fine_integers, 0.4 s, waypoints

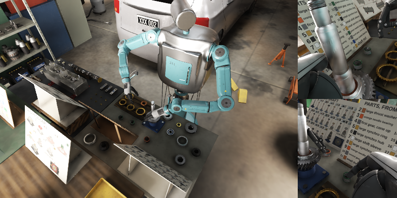R 400 -200 132, -13 49 -86, 97 25 0, 50, tips 15 2 124, 15 91 125, 6 44 75. L 431 -7 96, -20 -41 -89, -86 51 -4, 96, tips 9 14 122, 24 -120 118, 4 -122 122. Base. Camera 1062 423 1105, -54 -40 -74, -56 83 -4
39964,-20038,13242,-16476,-21271,-4448,4977,1535,245,12447,1509,9070,12524,618,4375,7453,43097,-748,9570,13339,-23763,3714,9600,937,1431,12168,2363,-11954,11784,430,-12204,12189,0,0,0

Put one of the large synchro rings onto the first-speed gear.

39383,-18502,10179,-15595,-21825,-4209,4966,1531,259,12450,1514,9093,12523,619,4377,7464,44076,1293,11996,13341,-23761,3712,9600,987,1446,12179,2344,-12014,11765,431,-12238,12195,-22,48,5
